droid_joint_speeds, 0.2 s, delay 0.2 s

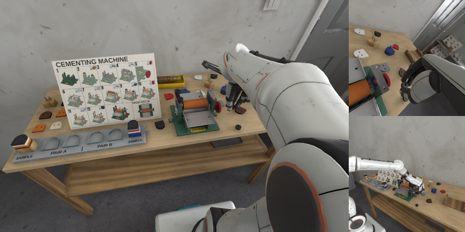R joints 16 -12 121 -47 53 45, 504 -200 106, 1 0 -100, 55 -84 0, 14, tips 22 48 176, 33 84 177, 9 83 177, -14 58 85, -30 57 77. Torso joints 320. Base. Head -10 46. Camera 20 142 588, 69 -12 -72, -17 -99 0

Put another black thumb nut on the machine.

[0.30, -0.07, -0.08, 1.15, -0.21, -1.79, 1.00, 0.000, 0.000, 0.000, 0.000, 0.000, 0.000, 0.000, 0.000, 0.000, -0.001, 0.002, -0.008, -0.002, 0.002, -0.006, 0.000, 0.000, 0.000, 0.00, 0.00, 0.00]
